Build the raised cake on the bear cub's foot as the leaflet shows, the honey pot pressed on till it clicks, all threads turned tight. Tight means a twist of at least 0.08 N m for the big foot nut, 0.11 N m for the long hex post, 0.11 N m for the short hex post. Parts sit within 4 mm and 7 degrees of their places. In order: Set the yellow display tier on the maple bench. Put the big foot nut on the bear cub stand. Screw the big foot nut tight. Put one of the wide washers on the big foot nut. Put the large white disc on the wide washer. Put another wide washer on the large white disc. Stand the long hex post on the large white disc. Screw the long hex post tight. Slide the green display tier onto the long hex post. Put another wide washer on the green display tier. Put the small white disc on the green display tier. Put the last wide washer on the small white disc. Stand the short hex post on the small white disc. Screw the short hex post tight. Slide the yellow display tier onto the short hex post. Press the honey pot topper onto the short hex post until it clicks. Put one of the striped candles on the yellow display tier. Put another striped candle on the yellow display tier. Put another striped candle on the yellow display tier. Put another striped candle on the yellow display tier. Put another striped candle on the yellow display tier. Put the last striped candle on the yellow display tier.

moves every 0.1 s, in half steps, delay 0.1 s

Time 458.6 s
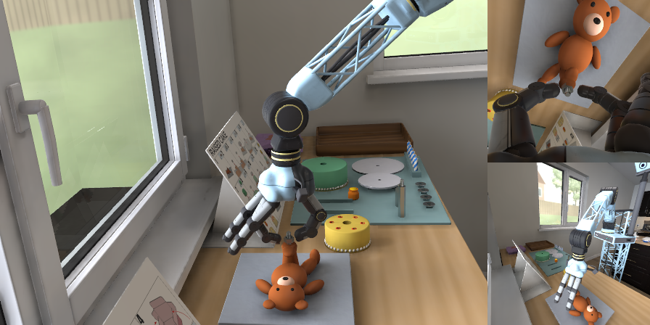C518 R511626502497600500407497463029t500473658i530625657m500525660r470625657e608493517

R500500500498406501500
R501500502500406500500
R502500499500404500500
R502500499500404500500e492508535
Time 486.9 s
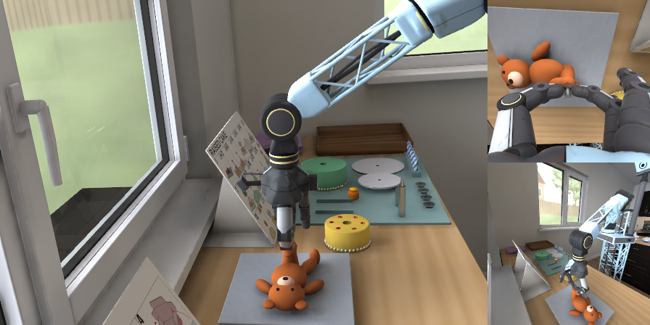C518 R512627503501600503535497594012t500480658i530595676m500515660r470594676e612503491

R502502499500594500500
R503502497500594500500
R503502497500594500500
R501502497499582498500e502524478
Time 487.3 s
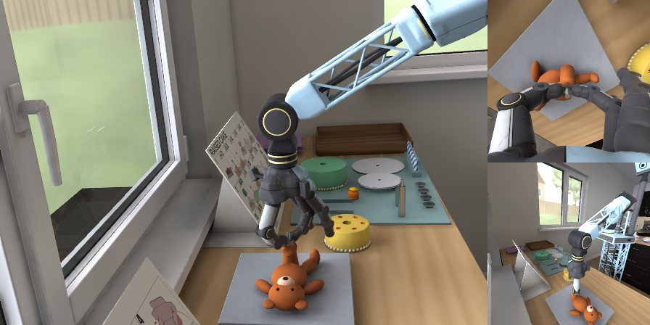C518 R512627503503600501586497551012t500479658i530595676m500515660r470594676e613506487

R501502497499562498500
R501502497502538499500
hold
hold
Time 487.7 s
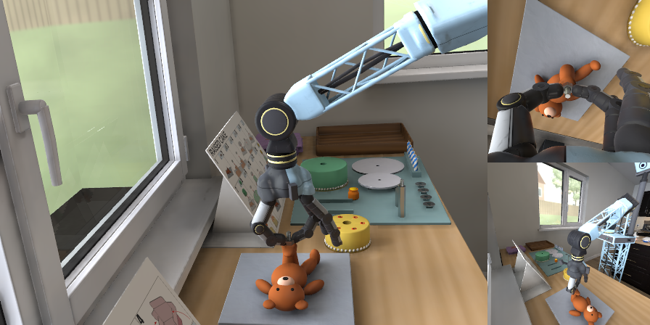C518 R512627502503600501598497522013t500479658i530595676m500515660r470594676e613509484

Rm500478486
Rt500506497m500488494
Rt500499500m500499500
Rm500501500
Rt500499500
Rt500499500m500501500
Rt500498500m500501500
Rt500494500i500504498m500505499r500504498
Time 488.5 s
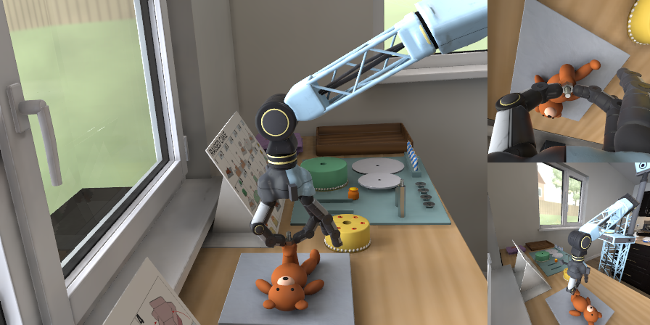C518 R512627502503600501598496522017t500477658i530595676m500517661r470594676e613509484

Rt500491501i500515492m500510499r500515492
Rt500494500i500520489r500517491
Rt500498500i500520488m500505500r500520488
Rt500502500i500515489m500501500r500517488
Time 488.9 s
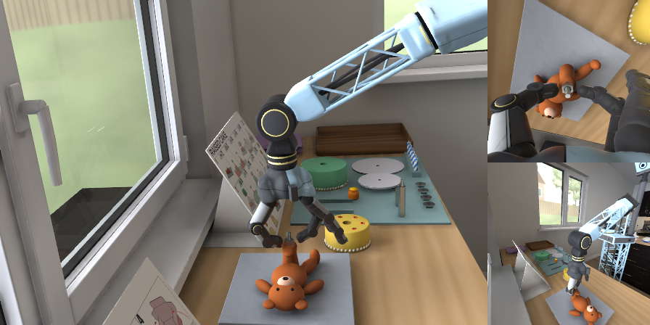C518 R512627502503600501597496522033t500471658i530614666m500526660r470611667e613509484

Ri500510492m500499500r500512491
Rr500507494
Rm500499500r500504497
Ri500504496
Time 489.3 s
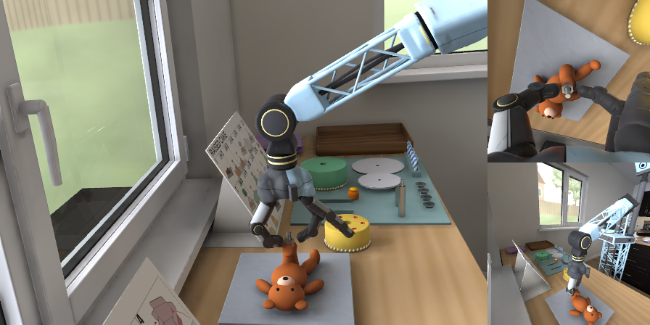C518 R512627502503600501597496522030t500473658i530622659m500525660r470624657e613509484

hold
Ri500503497
R501486502i500505496
R501468502
R511450511i500503497
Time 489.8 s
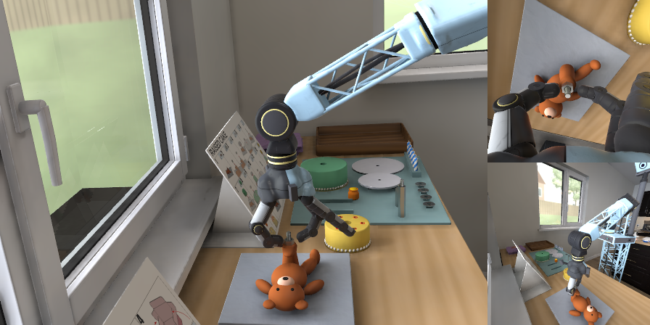C518 R512626502503600501597496522030t500473658i530623658m500525660r470625657e614507484

R530446527500502500500
R549456548500504500500
R566478565499506498500
R576496576499506498500
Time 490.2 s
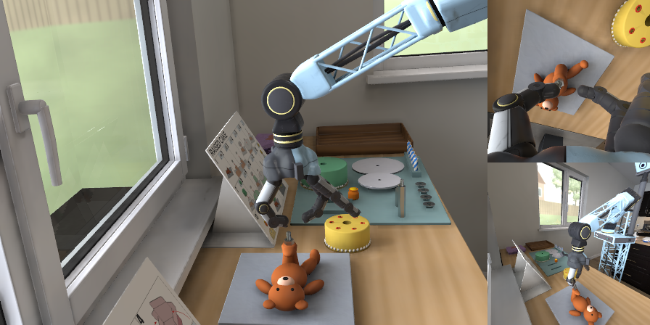C518 R519616509503600501598497520030t500473658i530625657m500525660r470625657e619495485

R580504578499506498500
R581502576502506499500e523454508
R579502577501506497500e521460509
R578502575501506497500
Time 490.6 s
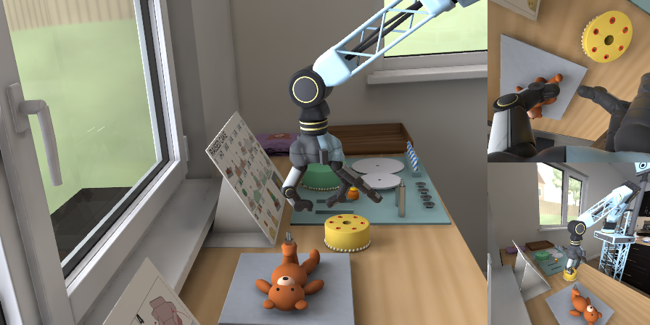C518 R535617525503600500599497516030t500473658i530625657m500525660r470625657e624484488

R577504577501506497500
R579504577501506497500
R579502577502506499500
R580502578502506499500
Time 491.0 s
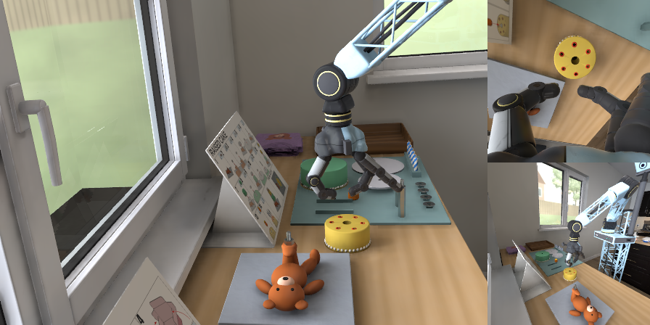C518 R551618541503600500599497512030t500473658i530625657m500525660r470625657e627475495

R579502577501506497500
R576504576501506497500
R577504577501506497500e507476534
R579502577502508499500e506478536
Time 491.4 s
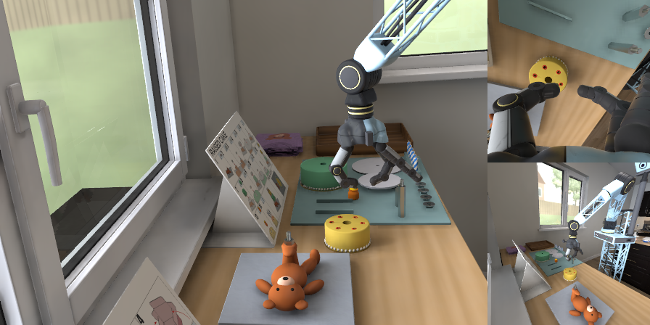C518 R567618557504600500600496508030t500473658i530625657m500525660r470625657e629469503

R579502577e505478541
R579506577499506498500e501480547
R579510577499506498500
R576514576501508497500
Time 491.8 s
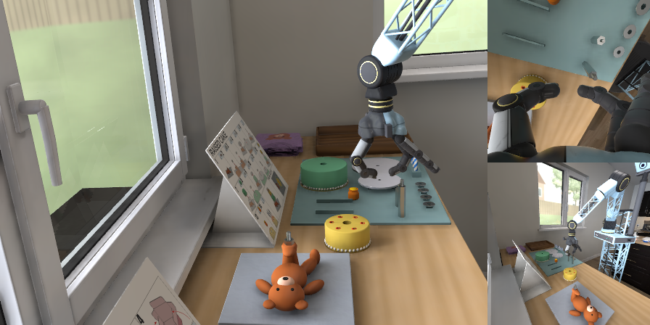C518 R584619573504600500600496503030t500473658i530625657m500525660r470625657e629464513

R576518575502506499500
R576526574502506499500
R576532574500506500500
R576536574499506498500
